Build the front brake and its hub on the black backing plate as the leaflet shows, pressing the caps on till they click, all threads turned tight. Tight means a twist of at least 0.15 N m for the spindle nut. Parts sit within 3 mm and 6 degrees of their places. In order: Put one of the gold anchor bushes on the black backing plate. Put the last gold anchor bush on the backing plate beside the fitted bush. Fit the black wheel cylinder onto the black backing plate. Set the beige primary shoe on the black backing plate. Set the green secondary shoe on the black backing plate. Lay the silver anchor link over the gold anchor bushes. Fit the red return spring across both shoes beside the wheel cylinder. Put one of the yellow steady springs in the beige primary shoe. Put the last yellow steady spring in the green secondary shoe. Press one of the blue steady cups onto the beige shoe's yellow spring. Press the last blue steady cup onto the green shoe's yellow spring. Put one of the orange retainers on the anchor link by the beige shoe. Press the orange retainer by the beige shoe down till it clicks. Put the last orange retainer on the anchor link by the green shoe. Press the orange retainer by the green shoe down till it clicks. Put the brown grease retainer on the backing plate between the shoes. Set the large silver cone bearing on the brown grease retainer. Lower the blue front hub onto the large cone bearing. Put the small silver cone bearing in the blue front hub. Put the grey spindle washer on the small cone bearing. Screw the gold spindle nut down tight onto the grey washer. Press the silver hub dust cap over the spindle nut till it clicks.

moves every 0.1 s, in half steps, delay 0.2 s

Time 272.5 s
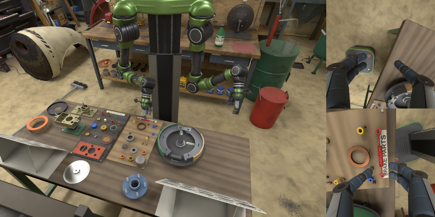C542 R469727489501600500528500596035t500473645i512526646m488525646e422689572 L610700478499600499495499400062t500540645i512461647m488461647e556697536

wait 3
R500500500
hold
hold
R499518502500502500500t500504500i500496500m500496500
R496538503
R496552503i500496500m500496500
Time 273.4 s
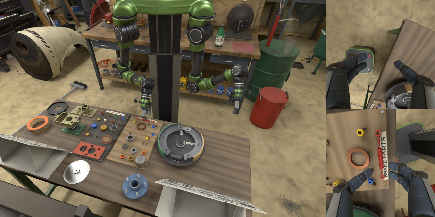C542 R469728489500600500528500596034t500474645i512525646m488525646e422689572 L610700478499600499495499400062t500540645i512461647m488461647e556697536

R498554503t500503500i500496500m500497500
R499544502i500498500
R499532502499500502500i500498500
R500518500t500502500i500498500m500498500
Rt500507498i500494499m500494499
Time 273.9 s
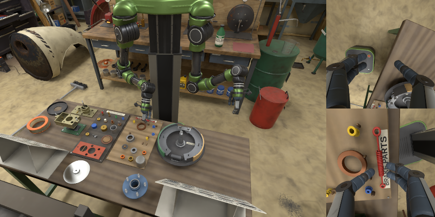C542 R468737489500600500529500596025t500479645i512520646m488520646e421688574 L610700478499600499495499400062t500540645i512461647m488461647e556697536

R500506500500500500500t500501500i500499500m500499500
Rt500505499i500496499m500496499
R498504499t500497501i500502501m500502501
Rt500497502i500503502
Rt500501501i500498501m500498501
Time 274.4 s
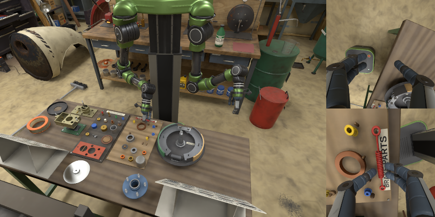C542 R469738489500600500529500596017t500483644i512517645m488518645e421688573 L610700478499600499495499400062t500540645i512461647m488461647e556696537

Rt500502501i500497501m500497501
Rt500503501i500496501
Rt500504500i500495500m500496500
Rt500505500i500495500m500495500
Rt500505500i500495500m500495500
Rt500501500i500495500m500495500
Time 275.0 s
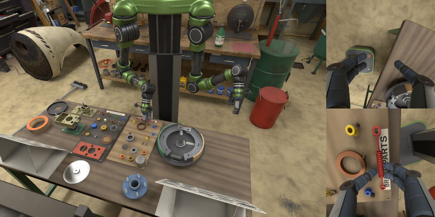C542 R469738489500600500529500596014t500484646i512515647m488515647e421688573 L610700478499600499495499400062t500540645i512461647m488461647e556697536

Rt500503499i500498499m500498499
Rt500506497i500496498m500496498
Rt500510496i500494497m500495497
hold
R499504502t500508497m500494498
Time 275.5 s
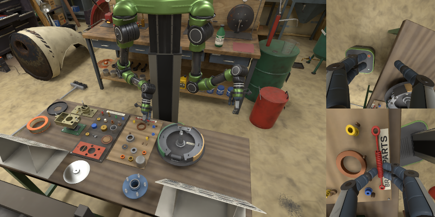C542 R469738489500600499529501596010t500486645i512513647m488513647e421688573 L610700478499600499495499400062t500540645i512461647m488461647e556697536

R499502502
R499500502
R499498502
R499496502
R499488502
R499478502
R501456498
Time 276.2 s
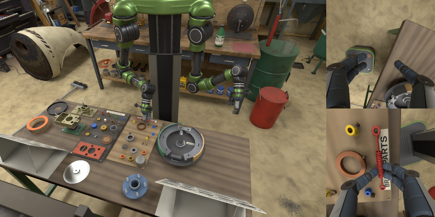C542 R469738489499600500529500596009t500487645i512513646m488513646e421688573 L610700478499600499495499400062t500540645i512461647m488461647e556697536

R502428497
R510398487
R518374476
R533368454
R544374433
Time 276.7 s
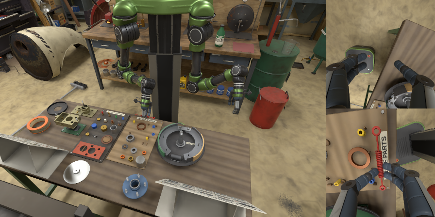C542 R470722487500600500529501596009t500487645i512513646m488513646e424691569 L610700478499600499495499400062t500540645i512461647m488461647e556697536

R558394413
R569414397
R576438385
R581456376
R582468374
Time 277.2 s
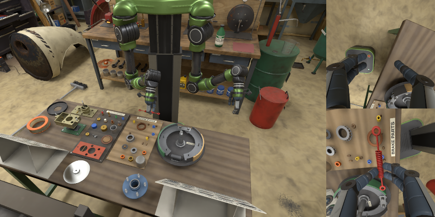C542 R480701472500600500529500596009t500487645i512513646m488513646e442696547 L610700478499600499495499400062t500540645i512461647m488461647e556697536

R585474373
R585476373
R585478373
R583482372
R583490372
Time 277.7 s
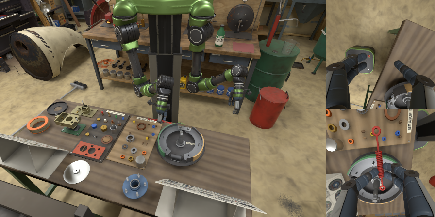C542 R498695445499600501529500596009t500487645i512513646m488513646e462692519 L610700478499600499495499400062t500540645i512461647m488461647e556697536

R582508374
R579532379
R568560396
R551586421
R532594451
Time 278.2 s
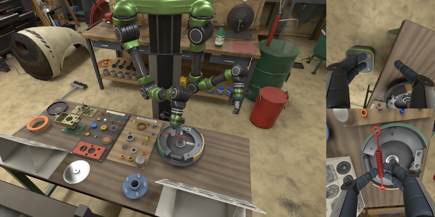C542 R518698416499600501529499596009t500487645i512513646m488513646e478677496 L610700478499600499495499400062t500540645i512461647m488461647e556697537

R515586477
R505560491
R500534500
hold
hold
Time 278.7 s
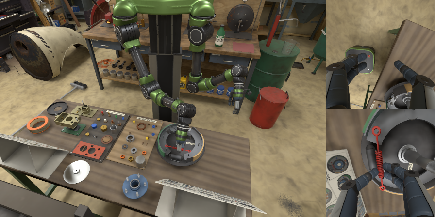C542 R522713409499600500529500596009t500487645i512513646m488513646e479675495 L610700478499600499495499400062t500540645i512461647m488461647e556697537

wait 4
R496498503
hold
hold
R497500505494500503500
R498502508487500507500
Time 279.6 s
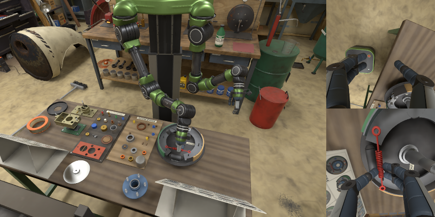C542 R522714409499600500529500596009t500487645i512513646m488513646e479676495 L610700478499600499495499400062t500540645i512461647m488461647e556697537

R499508511482500511500
R499510511482500511500
R500516509486500508500
R499518506490500506500
R498522503
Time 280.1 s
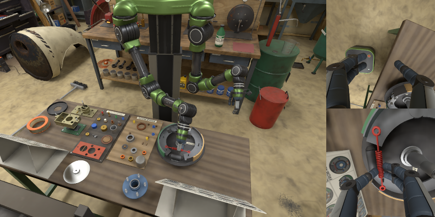C542 R522715410493599490529512595009t500487645i512513646m488513646e479678499 L610700478499600499495499400062t500540645i512461647m488461647e556697537

R499522502
R499522502t500506498m500493497
R499522502
hold
hold
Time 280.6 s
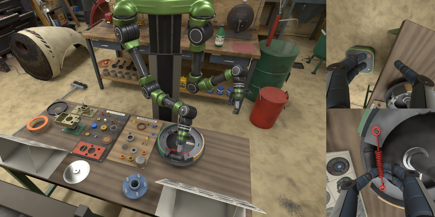C542 R522720410492599488529514595009t500487645i512513646m488513646e478679501 L610700478499600499495499400062t500540645i512461647m488461647e556697537

R496500503
R496500503
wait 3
R499498502t500505498i500495498m500495498
R496492503503500499500t500502499i500498499m500498499
R485472503514500492500t500499500i500501500m500501500
R473452503525500484500t500498500i500502500m500502500
R473454503523500483500t500497500i500503500
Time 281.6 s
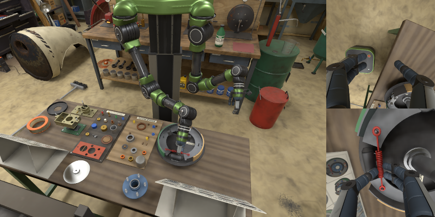C542 R522721410492599488528513595009t500486645i512513646m488513646e478679500 L610700478499600499495499400062t500540645i512461647m488461647e556697537

Rm500502500
Rt500498500i500502500m500502500
hold
Rm500501501
R499498502
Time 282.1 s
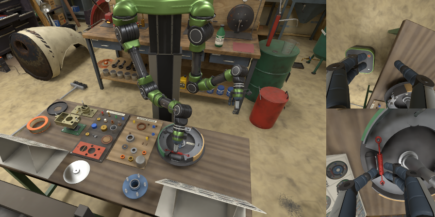C542 R518715411500600500529500596015t500483645i512516646m488515646e476678497 L610700478499600499495499400062t500540645i512461647m488461647e556697537

R496484503t500496500i500504500m500504500
R493458505500502500500
R476436523500508500500m500503500
R449430554500520500500
R421448584500532500500
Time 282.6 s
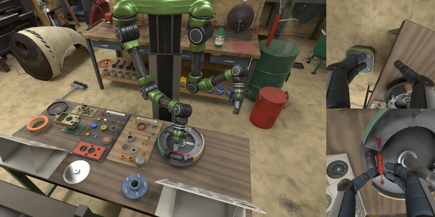C542 R518711411500600500530500596022t500480645i512519646m488519646e476678497 L610700478499600499495499400062t500540645i512461647m488461647e556697537

R401474603500540500500
R392502611500544500500
R388522614502546501500
R388534614502546501500
R391538613502546501500
